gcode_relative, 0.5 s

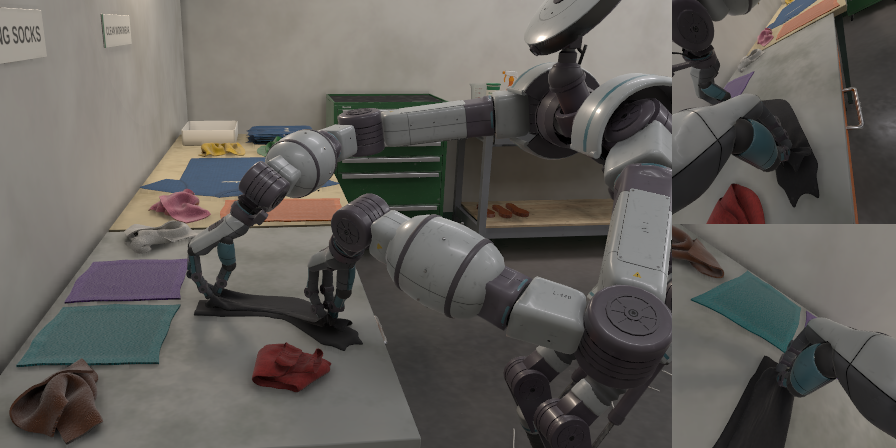R 922 46 846, -1 0 -100, 100 -8 -1, 0, tips 22 52 151, 30 68 154, 6 67 153. L 681 190 846, -1 0 -100, -50 86 0, 0, tips 21 -56 150, 30 -68 153, 6 -68 153. Base. Camera 817 1332 1394, -12 -95 -30, -99 12 1

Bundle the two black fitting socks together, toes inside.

T1 G91 G1 X2.9 Y4.4 Z-5.8
T2 G91 G1 X2.2 Y5.4 Z-6.9
